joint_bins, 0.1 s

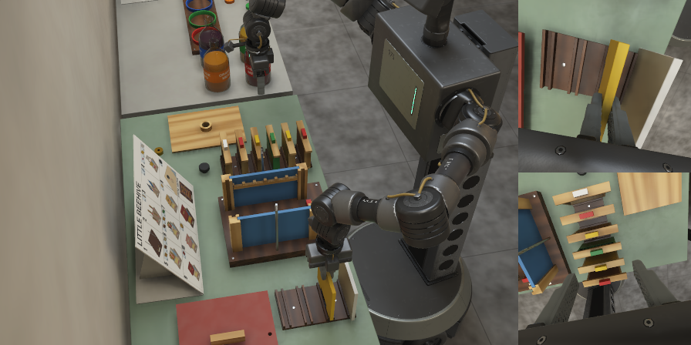R joints 131 39 -121 122 -71 24 -1, 449 -282 1089, 0 0 -100, -18 -98 0, 70. L joints 104 42 -123 110 -64 2 55, 484 321 905, 0 0 -100, -99 17 0, 9. Torso joints 751. Base. Camera 958 1213 2382, -21 -65 -73, -94 35 -3

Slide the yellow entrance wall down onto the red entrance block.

128 128 128 128 128 128 128 161 135 125 133 134 122 135 137 0 128 128 128 128
